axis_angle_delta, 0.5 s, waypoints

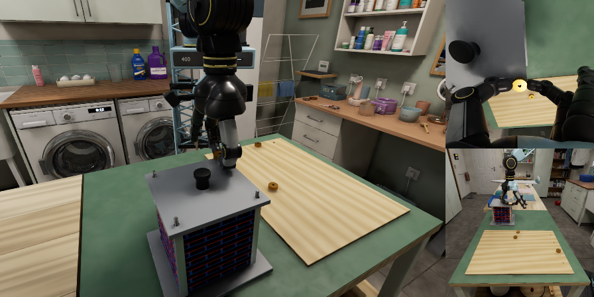R 777 45 175, 0 0 -100, -97 -24 0, 23, tips 0 -25 157, 30 115 165, 0 22 159, -30 111 169. Base. Camera 1213 17 413, -89 7 -44, 7 100 1

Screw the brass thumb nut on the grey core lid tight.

position: 0.1 0.2 0.1; rotation: 0.00 0.00 -1.00 51.3; gripper: 0.8; thumb: 0.0 0.5 -0.2; index: 0.0 -1.6 1.0; middle: 0.0 -0.9 -0.4; ring: 0.0 -0.6 0.3
base: 0.0 0.0 0.0
